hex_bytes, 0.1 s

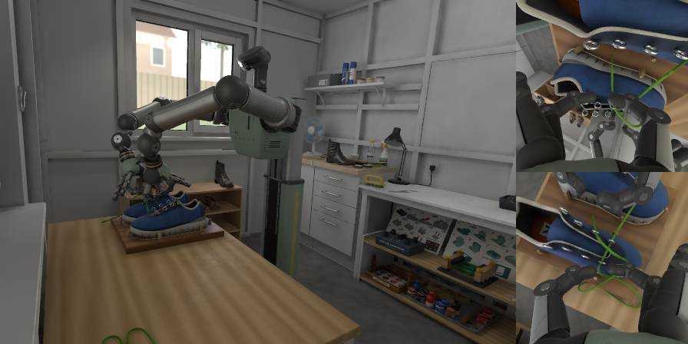R -440 313 1172, 45 85 -27, -49 -2 -87, 14, tips 0 -17 129, 23 103 129, 0 15 131, -23 103 129. L -348 306 1133, 5 88 47, -72 36 -60, 16, tips 0 18 129, 23 -102 129, 0 -16 131, -23 -102 129. Base. Camera 1216, 1 17 99, 100 -5 0

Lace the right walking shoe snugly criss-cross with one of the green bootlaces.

8148587E48957A36C7E4A8008008008008008008008008008008008008068047FF800800800E10800800800800800800800800800800800800800800800
